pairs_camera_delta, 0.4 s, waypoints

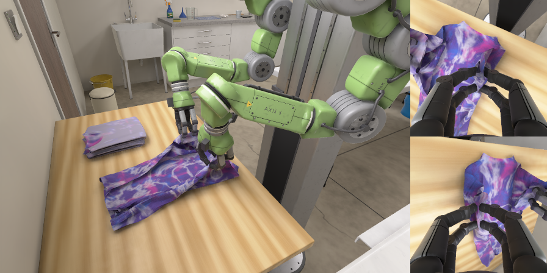R -60 -9 796, 16 98 16, 35 9 -93, 0, tips 19 -8 144, 18 8 144, -18 8 144, -18 -8 143. L 27 71 669, 0 62 78, 76 51 -40, 0, tips 18 10 144, 18 -6 143, -18 -8 144, -18 8 144. Base. Camera 518, 1 -82 -57

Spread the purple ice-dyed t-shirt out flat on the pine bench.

R: position x=+0 y=+0 z=+0 grip=-1 thumb thumb_x=+0 thumb_y=+21 thumb_z=-12 index index_x=+0 index_y=-31 index_z=-19 middle middle_x=+0 middle_y=-31 middle_z=-19 ring ring_x=+0 ring_y=+31 ring_z=-19 | L: position x=-6 y=+2 z=+17 rotation rx=+1.4 ry=-8.1 rz=+2.1 grip=-1 thumb thumb_x=+0 thumb_y=-23 thumb_z=-13 index index_x=+0 index_y=+29 index_z=-18 middle middle_x=+0 middle_y=+32 middle_z=-20 ring ring_x=+0 ring_y=-32 ring_z=-20 | base forward=+0 left=+0 turn_left=+0.0
